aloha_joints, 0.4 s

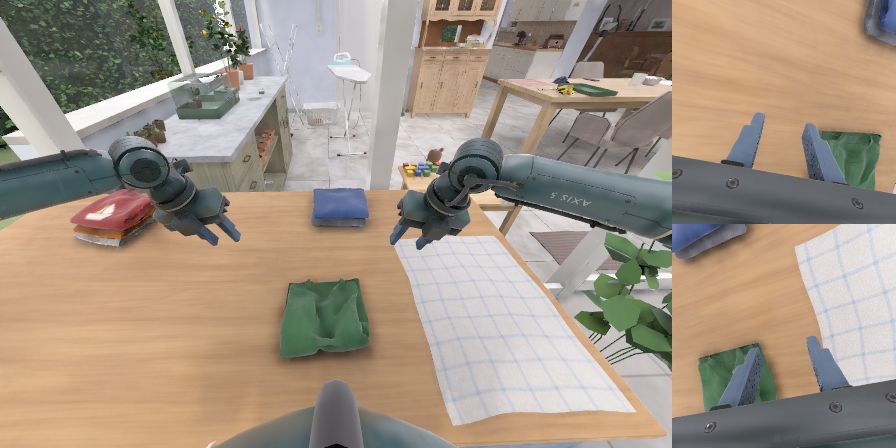R joints 89 48 -87 108 -97 73 -117, 493 -149 952, 26 23 -94, 0 -97 -24, 49. L joints 98 59 -99 105 91 -67 48, 503 237 952, 26 -22 -94, -1 -97 23, 42. Torso joints 365. Base. Head 0 39. Camera 115 0 1304, 78 0 -63, 0 -100 0
[1.712, 1.031, -1.728, 1.836, 1.596, -1.166, 0.831, 0.38, 1.550, 0.840, -1.523, 1.892, -1.695, 1.270, -2.042, 0.44, 0.365, 0.000, 0.000, 0.000, 0.001, 0.683]

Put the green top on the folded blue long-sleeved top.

[1.718, 0.974, -1.790, 2.008, 1.484, -1.104, 1.117, 0.38, 1.516, 0.770, -1.543, 1.972, -1.769, 1.244, -1.914, 0.44, 0.363, 0.000, 0.000, 0.000, 0.001, 0.684]
